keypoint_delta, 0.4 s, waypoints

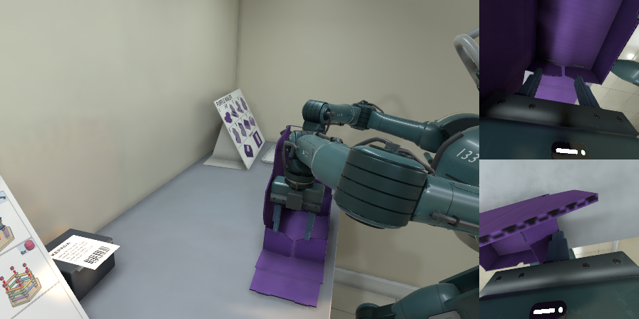R 222 378 870, 1 100 1, 31 -1 95, 0. L 143 405 637, -2 100 0, 95 2 -33, 63. Base. Camera 480, 2 35 94, 100 -5 0

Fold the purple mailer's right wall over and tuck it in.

R507497502454495460478501536 L496518500511497495503503498 B500500500
